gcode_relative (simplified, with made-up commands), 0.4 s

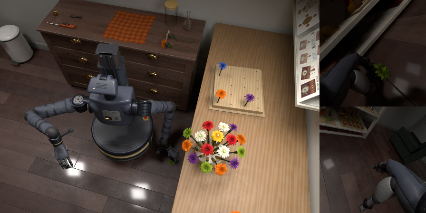R 442 -221 590, 0 -1 -100, 87 49 0, 96, tips 15 -12 123, 21 106 124, 4 106 125, -13 107 122, -28 104 102. L 185 460 26, 11 8 -99, -54 -83 -13, 28, tips 15 -25 125, 24 -68 126, 6 -68 126, -10 -40 66, -21 -39 60. Base. Camera 932 438 2076, -53 -6 -84, -10 100 -1

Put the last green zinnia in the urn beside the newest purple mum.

T2 G91 G1 X0.3 Y0.0 Z-0.3 A0.0 B0.0 C0.0 S9.2
T2 M100 (thumb) 0.0 -6.8 0.0
T2 M100 (index) 0.0 8.0 0.1
T2 M100 (middle) 0.0 8.0 0.1
